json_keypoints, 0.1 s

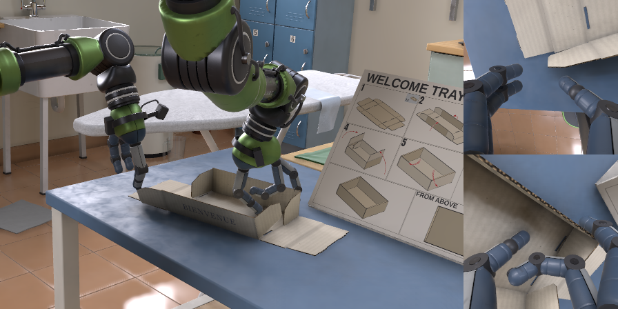R 573 -66 23, 24 -15 -96, 66 -70 28, 21, tips 0 -22 144, 12 54 147, -12 -22 98. L 422 157 68, 24 17 -96, -32 -92 -24, 45, tips 0 32 145, 12 -30 147, -12 -30 147. Base. Camera -460 -764 504, 76 58 -30, 62 -78 5
{"right": {"points": [544.2, -47.4, 138.1, 559.4, -51.1, 17.4, 586.5, -80.2, 28.8], "thumb": [0.0, -22.2, 143.7], "index": [11.5, 54.3, 147.5], "middle": [-11.5, -21.8, 97.6]}, "left": {"points": [393.1, 136.4, 182.8, 411.4, 127.2, 60.2, 431.9, 186.6, 75.9], "thumb": [0.0, 31.5, 145.4], "index": [11.5, -30.2, 146.6], "middle": [-11.5, -30.4, 146.7]}, "base": [0.0, 0.0, 0.000]}

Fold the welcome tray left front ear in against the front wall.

{"right": {"points": [543.7, -48.4, 125.1, 556.4, -49.7, 2.9, 590.7, -86.8, 18.2], "thumb": [0.0, -34.4, 147.7], "index": [11.5, 52.7, 147.9], "middle": [-11.5, -21.5, 97.7]}, "left": {"points": [403.6, 142.3, 149.3, 421.3, 133.3, 26.5, 442.1, 193.0, 42.4], "thumb": [0.0, 31.2, 145.5], "index": [11.5, -29.9, 146.9], "middle": [-11.5, -30.1, 146.8]}, "base": [0.0, -0.1, 0.000]}
